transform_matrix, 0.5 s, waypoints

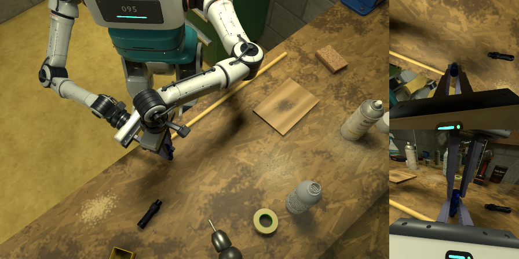R 531 151 57, 42 86 -29, 90 -44 0, 21. L 530 149 95, 0 0 -100, 98 -22 0, 24. Camera 856 328 934, -42 -10 -90, -11 99 -6
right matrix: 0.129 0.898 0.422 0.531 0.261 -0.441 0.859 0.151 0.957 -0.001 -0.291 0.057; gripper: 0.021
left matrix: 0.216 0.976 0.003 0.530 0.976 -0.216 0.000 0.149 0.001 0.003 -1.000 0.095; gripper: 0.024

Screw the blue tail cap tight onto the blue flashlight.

right matrix: 0.128 0.898 0.421 0.532 0.265 -0.440 0.858 0.152 0.956 0.002 -0.294 0.057; gripper: 0.000
left matrix: 0.962 0.274 0.000 0.530 0.274 -0.962 -0.002 0.149 -0.001 0.001 -1.000 0.094; gripper: 0.000
